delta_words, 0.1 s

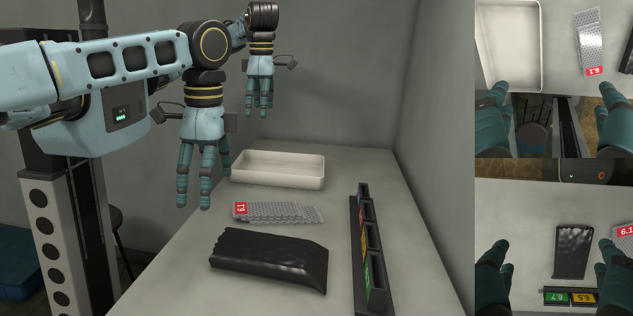R -52 226 505, 0 100 0, 23 0 97, 112, tips 19 -66 131, 19 66 131, -19 66 131, -19 -66 131. L 59 167 856, 0 100 0, -23 0 -97, 112, tips 19 66 131, 19 -66 131, -19 -66 131, -19 66 131. Base. Camera 412, 0 34 94, 100 0 0

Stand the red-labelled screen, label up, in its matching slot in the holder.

R near 1 L near 1 B500507496
